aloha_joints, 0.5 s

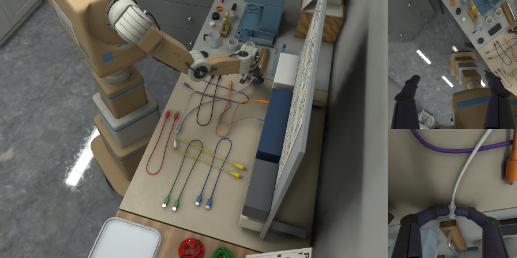R joints 34 14 5 48 -38 -62 -84, 525 -348 3, 29 10 -95, -34 94 -1, 6, tips 0 -12 129, 0 10 130. L joints 161 -3 -147 73 -82 82 -140, 359 197 557, 0 0 -100, 0 -100 0, 126, tips 0 75 146, 0 -74 147. Torso joints 579. Base. Camera -298 -1099 1177, 31 48 -82, 82 -57 -3
[2.816, -0.054, -2.562, 1.279, -1.438, 1.432, -2.440, 1.00, 0.000, 0.075, 0.146, 0.000, -0.074, 0.147, 0.593, 0.239, 0.094, 0.842, -0.661, -1.074, -1.464, 0.05, 0.000, -0.012, 0.129, 0.000, 0.010, 0.130, 0.579, 0.000, 0.000, 0.000]

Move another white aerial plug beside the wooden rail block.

[2.815, -0.055, -2.564, 1.278, -1.437, 1.433, -2.440, 1.00, 0.000, 0.075, 0.146, 0.000, -0.074, 0.147, 0.593, 0.242, 0.089, 0.835, -0.659, -1.060, -1.472, 0.10, 0.000, -0.017, 0.129, 0.000, 0.014, 0.130, 0.579, 0.000, 0.000, 0.000]
